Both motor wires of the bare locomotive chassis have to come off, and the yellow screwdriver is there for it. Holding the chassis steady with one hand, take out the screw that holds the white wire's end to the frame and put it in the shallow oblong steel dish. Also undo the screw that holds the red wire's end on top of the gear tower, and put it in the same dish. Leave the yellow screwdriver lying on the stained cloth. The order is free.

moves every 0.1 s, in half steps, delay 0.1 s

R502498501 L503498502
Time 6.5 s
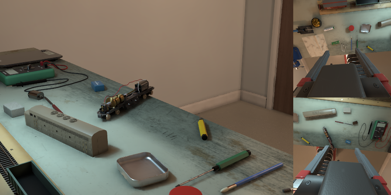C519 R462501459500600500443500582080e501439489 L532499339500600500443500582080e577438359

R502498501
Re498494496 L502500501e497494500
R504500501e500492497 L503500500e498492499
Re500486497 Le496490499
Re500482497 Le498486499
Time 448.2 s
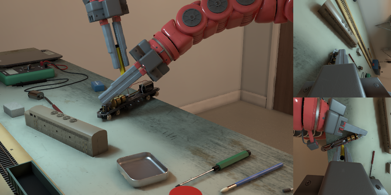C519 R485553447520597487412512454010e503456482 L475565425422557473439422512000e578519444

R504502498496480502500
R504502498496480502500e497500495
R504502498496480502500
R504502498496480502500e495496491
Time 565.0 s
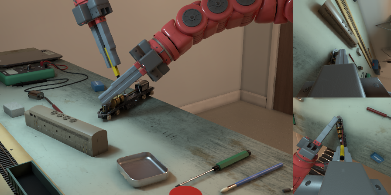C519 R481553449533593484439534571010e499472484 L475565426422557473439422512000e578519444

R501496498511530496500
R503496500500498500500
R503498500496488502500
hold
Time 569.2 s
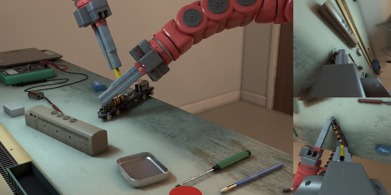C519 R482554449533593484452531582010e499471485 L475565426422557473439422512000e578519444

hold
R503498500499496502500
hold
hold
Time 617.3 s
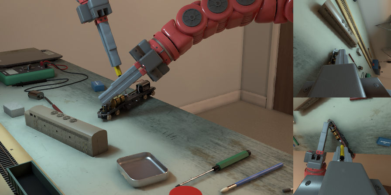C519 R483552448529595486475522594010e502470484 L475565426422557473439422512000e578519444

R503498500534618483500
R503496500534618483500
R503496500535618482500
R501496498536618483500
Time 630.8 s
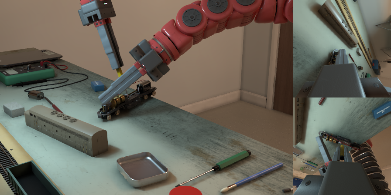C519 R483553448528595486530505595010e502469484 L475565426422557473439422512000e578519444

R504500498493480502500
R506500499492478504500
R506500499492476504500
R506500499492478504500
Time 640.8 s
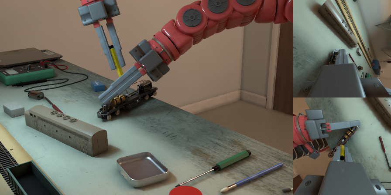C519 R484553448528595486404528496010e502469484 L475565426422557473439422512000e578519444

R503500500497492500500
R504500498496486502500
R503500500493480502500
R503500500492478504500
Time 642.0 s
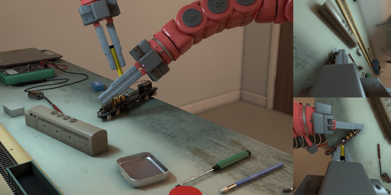C519 R484553448528595486406524476010e502469485 L475565425422557473439422512000e578519444

R501494498
R500492500
R499490502
hold
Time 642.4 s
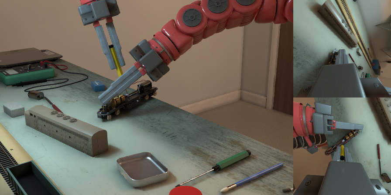C519 R483553448528595486406525476010e502469484 L475565425422557473439422512000e578519444

hold
hold
hold
R496478502
R492460504
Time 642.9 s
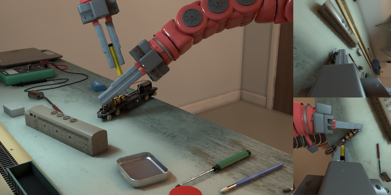C519 R483552448529595486406525476010e501469485 L475565425422557473439422512000e578519444

R485450509500504497500e489470507
R489454511499508494500e477462510
R492470514497518488500e474480517
R493484515495528483500e473490525
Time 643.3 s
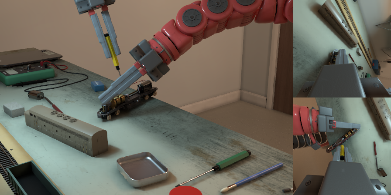C519 R481546449529595485406525478010e500465486 L475565425422557473439422512000e578519444

R495496516495536481500e473502535
R496502518493540479500e476510537 Le497500498
R498504519493540479500
R500504520492542478500
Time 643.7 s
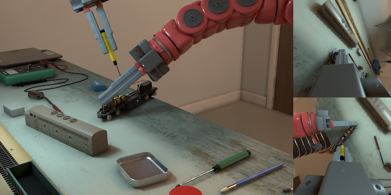C519 R479545452535591477406534493010e496463491 L475565425422557473439422512000e579520444

R502508520492540478500
R502508520493542479500
R501506518493540479500
R501506521493542479500
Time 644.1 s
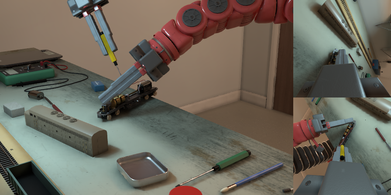C519 R479546455539585464412546513010e494468499 L475565426422557473439422512000e578519444

R502508520492540478500
R504508518492540478500
R505508519493540479500
R506506518493542479500
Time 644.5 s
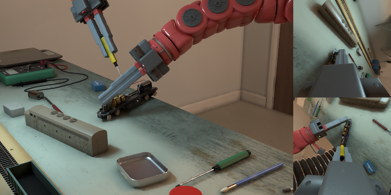C519 R479548458539578452423557530010e495473507 L475565426422557473439422512000e578519444

R509506517493542479500e509512553
R511508519493542477500e510510551
R510508520492540478500
R509506517493540479500
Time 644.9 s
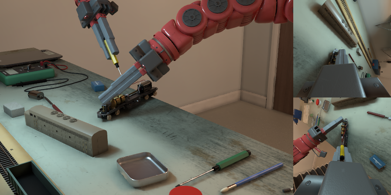C519 R480550461536572440440567544010e497475515 L475565426422557473439422512000e578519444

R512506517493540479500
R512506517493542479500
R513508515493542477500
R510508516493540477500
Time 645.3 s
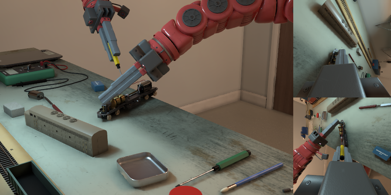C519 R481551464529565430459575553010e500476524 L475565426422557473439422512000e578519444

R513508513493538479500
R515510510495536481500
R514520498495528486500
R513530487497518490500
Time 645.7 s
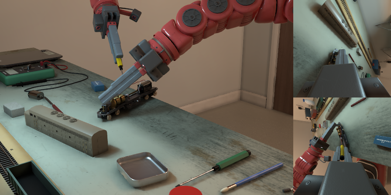C519 R483553466520559422481581556010e504477530 L475565426422557473439422512000e578519444

R510534477
R506530477
R505520484
hold
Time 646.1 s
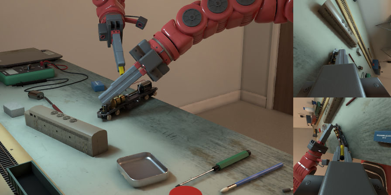C519 R484558464516557420489582556010e505482530 L475565426422557473439422512000e578519444

hold
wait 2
R502498497
R502500494
R503500492
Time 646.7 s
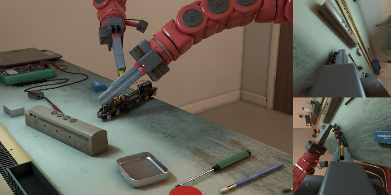C519 R484560463516557420489582556010e506483529 L475565426422557473439422512000e578519444

R502500494
hold
R502498497
hold
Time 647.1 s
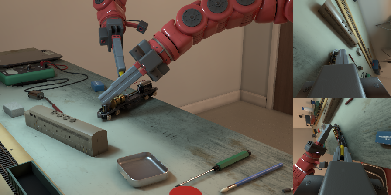C519 R484560462516557420489582556010e506484528 L475565426422557473439422512000e578519444

hold
hold
R503500500
hold
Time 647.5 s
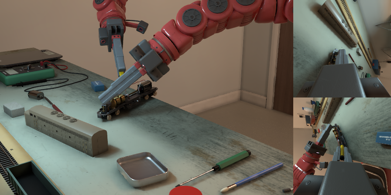C519 R484560462516557420489582556010e506484528 L475565426422557473439422512000e578519444

R503502500
hold
R504502498
hold
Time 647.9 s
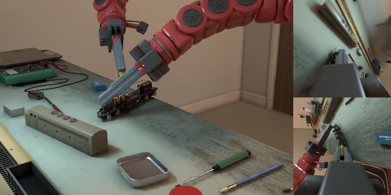C519 R484560462516556419489583555010e506485529 L475565426422557473439422512000e578519444

hold
R504500498
R503496500
hold
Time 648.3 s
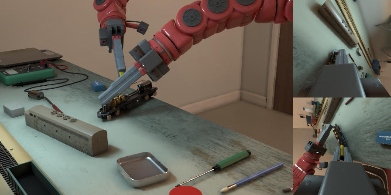C519 R484560462516556419489583555010e506485529 L475565426422557473439422512000e578519444

R506494499
R507494498
R508494496
R509496495
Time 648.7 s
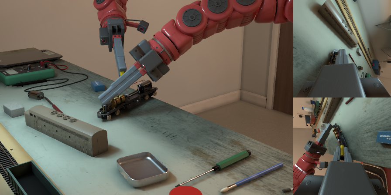C519 R485560461516557420489582556010e506483528 L475565426422557473439422512000e578519444

R508498496
hold
R505498497
hold
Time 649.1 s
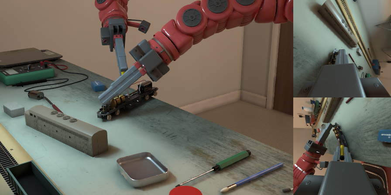C519 R486560461516558420489582556010e506483528 L475565425422557473439422512000e578519444

hold
hold
hold
R501496498
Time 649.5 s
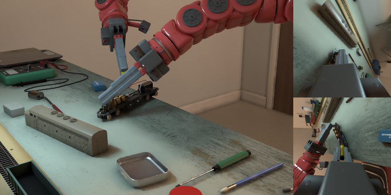C519 R486560461516558420489582556010e506483528 L475565425422557473439422512000e578519444

R502496497
hold
hold
R504496498
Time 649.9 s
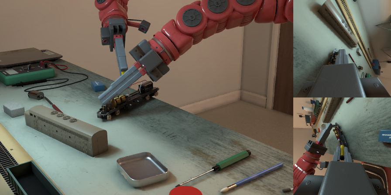C519 R486560461516558420489582556010e506483528 L475565425422557473439422512000e578519444

hold
hold
hold
hold
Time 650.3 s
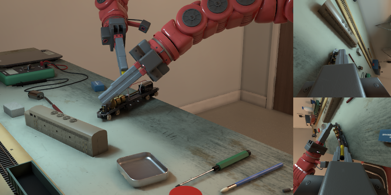C519 R486560461516558420489582556010e506483528 L475565425422557473439422512000e578519444

hold
hold
hold
hold
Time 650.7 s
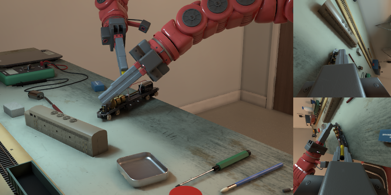C519 R486560461516557420489582556010e506483528 L475565425422557473439422512000e578519444

hold
hold
hold
hold
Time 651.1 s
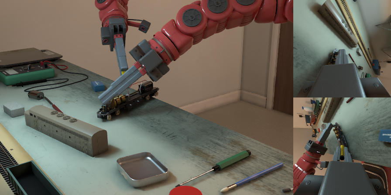C519 R486560461516557420489582556010e506483528 L475565425422557473439422512000e578519444

R503494500
hold
hold
hold
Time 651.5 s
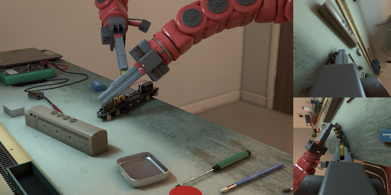C519 R486559461516557420489582556010e506483528 L475565425422557473439422512000e578519444

hold
R502496497
hold
R502494497
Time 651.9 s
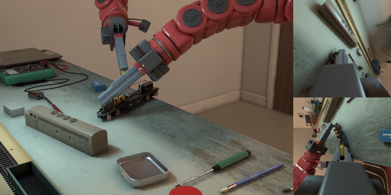C519 R486559461516557420489582556010e506482528 L475565425422557473439422512000e578519444

hold
hold
hold
R504498498
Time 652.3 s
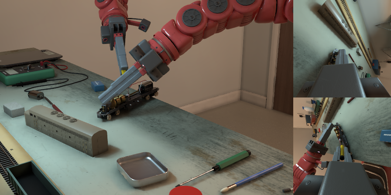C519 R486559460516557420489582556010e506482528 L475565425422557473439422512000e578519444

R504500495
R506502492
R505502491
R506502492
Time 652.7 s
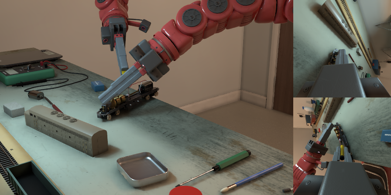C519 R486559460516557420489582556010e506482528 L475565425422557473439422512000e578519444

hold
R504500498
hold
hold
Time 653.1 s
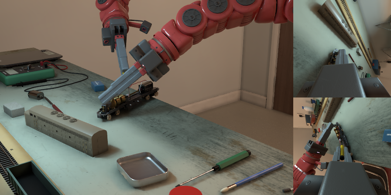C519 R487560459516557420489582556010e506483527 L475565425422557473439422512000e578519444

hold
R501500498
R501502498
hold
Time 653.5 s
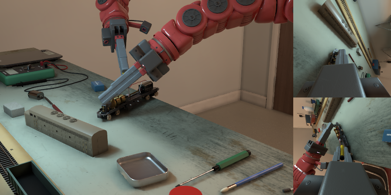C519 R486560459516557419489582556010e506483527 L475565425422557473439422512000e578519444

R502502501
hold
hold
R502498501
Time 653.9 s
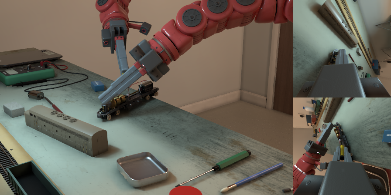C519 R486560459516556419489583555010e507484527 L475565425422557473439422512000e578519444

R502496501
R502494504
R502492504
hold
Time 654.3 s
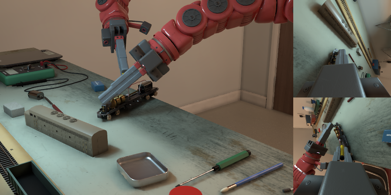C519 R486560459516557419489582556010e506484527 L475565425422557473439422512000e578519444

hold
hold
hold
R504498501
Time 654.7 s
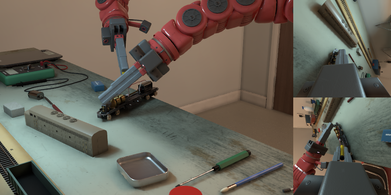C519 R486560459516557420489582556010e506483527 L475565425422557473439422512000e578519444

R506498505
R506500505
R506502502
R504504501
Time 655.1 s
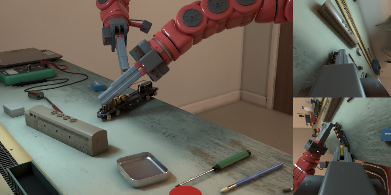C519 R487560460516557420489582556010e507483528 L475565425422557473439422512000e578519444

R503504500
R503504500
hold
hold
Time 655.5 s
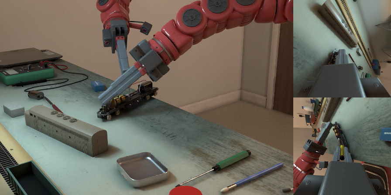C519 R487561460516557419489582556010e507484528 L475565425422557473439422512000e578519444

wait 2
R501498498
hold
R500498497
R500498497
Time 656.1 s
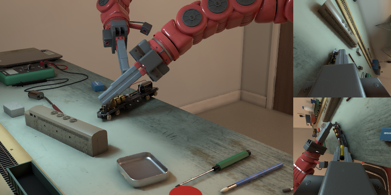C519 R487561460516557419489582556010e507484528 L475565425422557473439422512000e578519444

R500498497
R500498497
R500498497
hold
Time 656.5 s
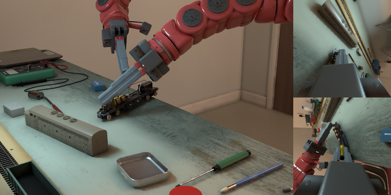C519 R487561460516557419489582556010e506484528 L475565425422557473439422512000e578519444

hold
hold
hold
R502496497
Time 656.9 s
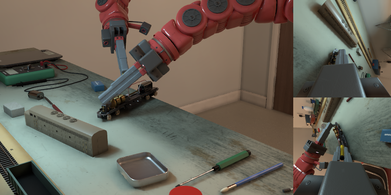C519 R486561460516557420489582556010e506484528 L475565425422557473439422512000e578519444

hold
hold
R502494497
hold
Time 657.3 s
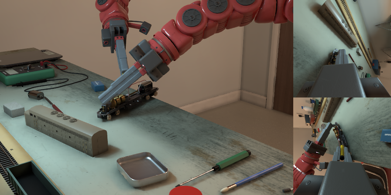C519 R486561460516558420489582557010e506484527 L475565425422557473439422512000e578519444

hold
hold
hold
hold
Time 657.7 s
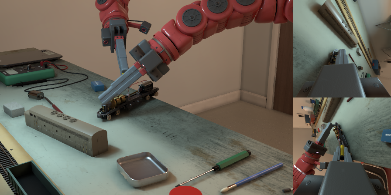C519 R486560459516558420489582557010e506483527 L475565425422557473439422512000e578519444

hold
hold
hold
hold
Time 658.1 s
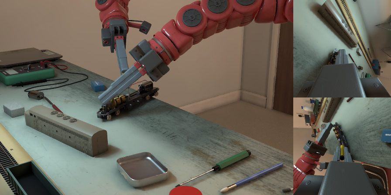C519 R486560459516558420489582557010e506483527 L475565425422557473439422512000e578519444

hold
R501496498
hold
R501494498
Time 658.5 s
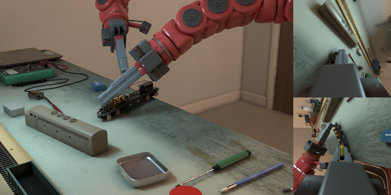C519 R486560459516558420489582557010e506483527 L475565425422557473439422512000e578519444

hold
hold
hold
hold
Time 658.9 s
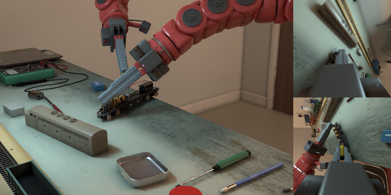C519 R486560459516558420489581557010e506483527 L475565425422557473439422512000e578519444

hold
hold
hold
R503498500
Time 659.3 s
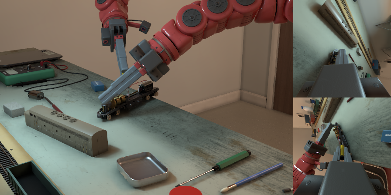C519 R486560459516558420489582557010e506483527 L475565425422557473439422512000e578519444

R503500500
R504500501
R503500502
R503496505
